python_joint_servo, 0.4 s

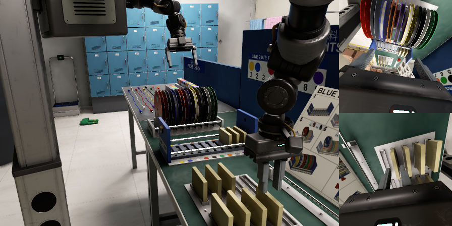R joints 73 67 -123 107 -44 -19 48, 336 -464 89, 0 0 -100, -97 24 0, 25. L joints 92 42 -107 95 -55 23 42, 523 215 293, -12 -48 -87, 97 -24 0, 110. Torso joints 924. Base. Camera -99 -819 413, 45 85 -28, 88 -47 -3
right.servo_j([1.281, 1.167, -2.151, 1.875, -0.766, -0.337, 0.839])
right.gripper.move(0.025)
left.servo_j([1.612, 0.741, -1.862, 1.655, -0.963, 0.410, 0.742])
left.gripper.move(0.110)
torso.move(0.924)
base.move(0.000, 0.000, 0.000)

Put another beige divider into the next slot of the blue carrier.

right.servo_j([1.227, 1.133, -2.150, 1.817, -0.713, -0.334, 0.819])
left.servo_j([1.612, 0.740, -1.862, 1.651, -0.963, 0.411, 0.741])
